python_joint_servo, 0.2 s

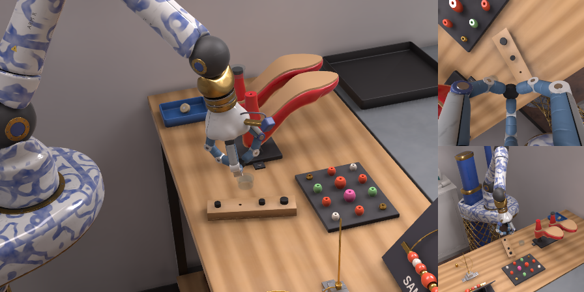R joints -3 26 -50 115 35 43 119, 413 -262 102, 16 -6 -99, -98 10 -16, 20, tips 0 -18 131, 16 9 131, -16 9 131. Torso joints 478. Camera -219 -1166 857, 46 71 -54, 81 -58 -7
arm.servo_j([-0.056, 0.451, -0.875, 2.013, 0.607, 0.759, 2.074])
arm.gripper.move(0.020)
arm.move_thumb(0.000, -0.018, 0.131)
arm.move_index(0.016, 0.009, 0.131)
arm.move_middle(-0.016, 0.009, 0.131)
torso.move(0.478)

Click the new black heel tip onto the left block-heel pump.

arm.servo_j([-0.227, 0.299, -0.940, 2.088, 0.555, 0.632, 2.178])
arm.gripper.move(0.005)
arm.move_thumb(0.000, -0.002, 0.119)
arm.move_index(-0.006, -0.003, 0.111)
arm.move_middle(0.006, -0.004, 0.110)
